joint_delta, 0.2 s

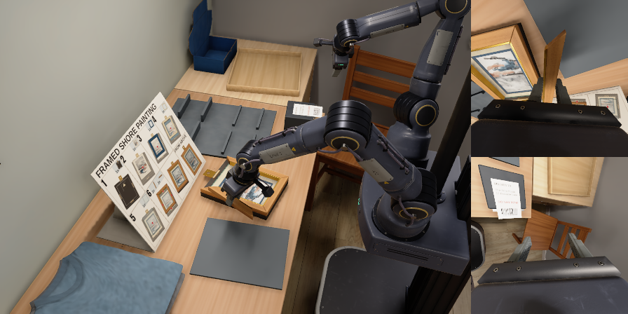R joints -27 -5 -25 118 118 -72 10, 355 -395 277, 15 -57 -81, 21 -78 59, 76. L joints 6 36 4 97 -25 33 -12, 551 217 94, 28 -13 -95, 42 91 0, 24. Torso joints 467. Base. Camera 256 1134 1080, 23 -73 -65, -95 -31 1

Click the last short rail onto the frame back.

L527557589407505578339476 B500500500
